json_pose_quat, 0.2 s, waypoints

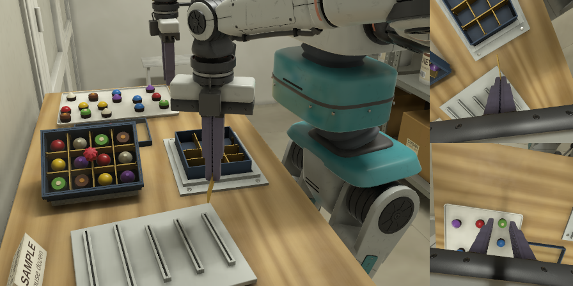R 323 -334 87, 0 0 -100, 14 99 0, 37. L 402 190 88, 0 0 -100, -87 50 0, 1. Base. Camera 647 807 475, -33 -83 -45, -93 37 0
{"right": {"position": [0.323, -0.334, 0.087], "rotation": [0.001, -0.071, -0.997, 0.001], "gripper": 0.037}, "left": {"position": [0.402, 0.190, 0.088], "rotation": [0.002, -0.502, 0.865, 0.001], "gripper": 0.001}, "base": [0.000, 0.000, 0.000]}

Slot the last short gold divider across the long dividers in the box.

{"left": {"position": [0.392, 0.159, 0.089], "rotation": [0.002, -0.432, 0.902, 0.001], "gripper": 0.000}}
